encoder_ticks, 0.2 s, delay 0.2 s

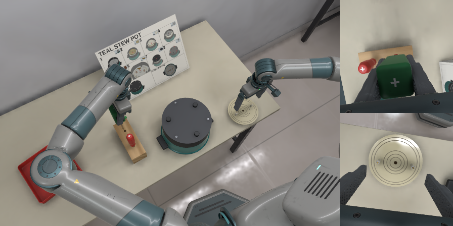R joints 78 48 -88 116 -101 87 -121, 532 -233 115, 0 0 -100, -17 98 0, 118. L joints 101 48 -101 99 -90 96 -29, 613 348 236, -3 21 -98, 99 17 0, 42. Torso joints 747. Base. Camera 121 308 1227, 40 -15 -91, -36 -93 0
2937,2592,1041,3372,903,3038,669,118,3192,2590,899,3179,1026,3140,1716,42,747,0,0,2048

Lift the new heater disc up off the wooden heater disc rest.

2862,2581,1009,3329,823,2974,651,118,3161,2582,879,3175,1006,3102,1717,32,748,0,0,2048
